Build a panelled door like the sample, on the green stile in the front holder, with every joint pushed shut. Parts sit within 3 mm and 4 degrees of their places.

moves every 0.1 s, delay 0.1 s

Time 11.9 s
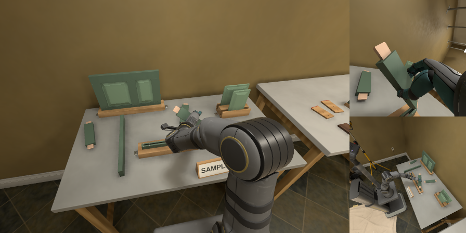C541 R514621389510573568566444551037t509512604i519561605m503564605e530549296

R441490479511508517500
R443492479511508518500
R445492480511508518500t508540485e483515523
R448494481511507519500
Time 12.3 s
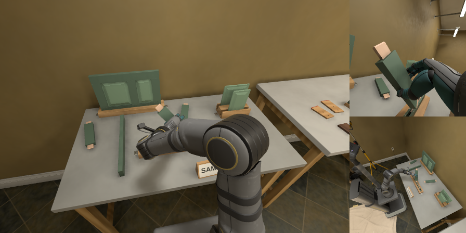C541 R493617383502564576581454536038t511512604i520561605m503564605e524551301

R452495482510506519500
R456497484510506520500
R461498485510505520500
R466500487510505520500
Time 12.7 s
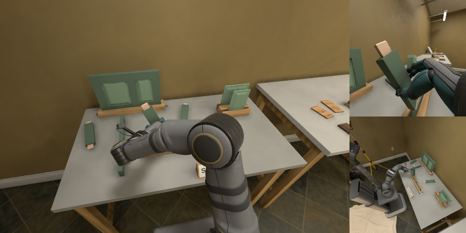C541 R477616377494554584593472525038t513512605i520561605m503564605e517556306

R472502489509504520500
R478504491508504519500
R485505493506502515500
R490506495504501511500
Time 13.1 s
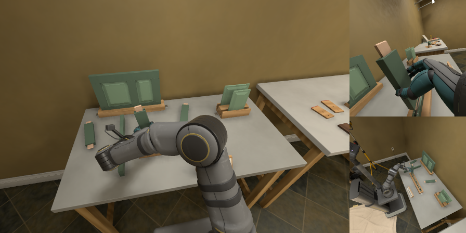C541 R468616374487543589598491518038t513512605i520561605m503564605e513559309

R495505497502500507500
R498503498501500503500
hold
hold
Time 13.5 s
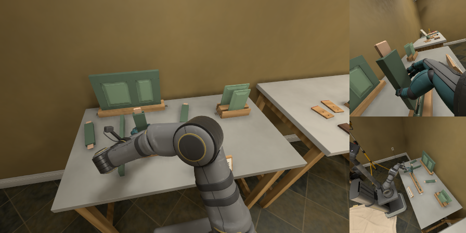C541 R466617374485540590598496518038t513512605i520561605m503564605e512560309

hold
hold
hold
R502499499
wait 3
R502502499500502502500
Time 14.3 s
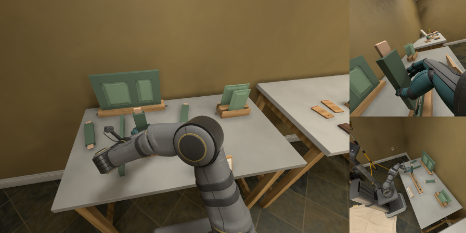C541 R466617374485540590598496518038t513512605i520561605m503564605e512560309

R503503498500503504500
R504504498500504505500
R504504498500504505500
R503504498
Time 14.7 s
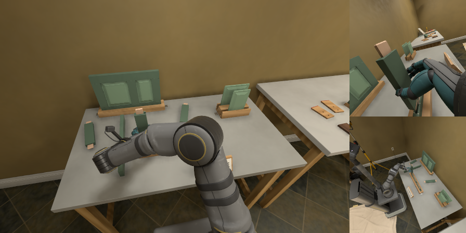C541 R467618374487540591599501514038t513512605i520561605m503564605e512561310

R502505498
R501507499t506541484i497476492
R501510499
R501508499
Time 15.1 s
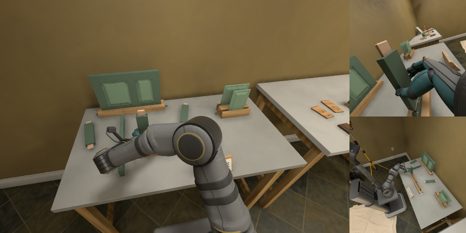C541 R467621374488539591599502512037t516512605i517562605m503563605e511562311

hold
Rt501540485m501485495
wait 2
R500500499
R500496499t499540485
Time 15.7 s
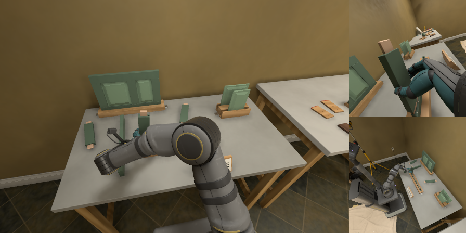C541 R468621374488539591599502512037t517513604i517562605m503563605e511562311

R501493499500500500500
R502492499
R502494499
R501497499
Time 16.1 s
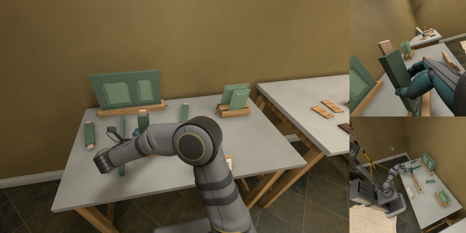C541 R468619373488539591599502512037t515513604i517562605m503563605e512561310

hold
Rt501540485
hold
hold
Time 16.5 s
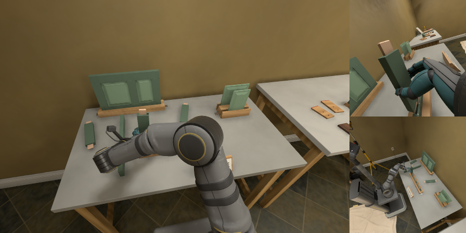C541 R468618374488539591599502512037t514513604i517562605m503564605e512560310

R500501499500498497500
R499503499500496494500
R499507499
R500510499500498497500
